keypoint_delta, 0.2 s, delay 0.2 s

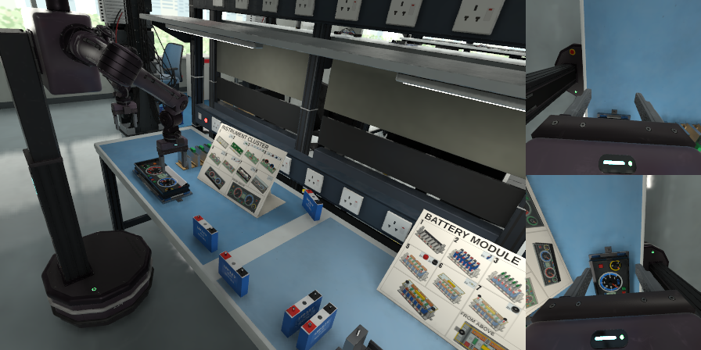R -312 590 1088, -1 100 1, -76 0 -65, 80. L -660 589 1490, -1 100 0, 76 1 65, 80. Base. Camera 764, 4 48 88, 100 -9 0

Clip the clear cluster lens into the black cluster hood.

done
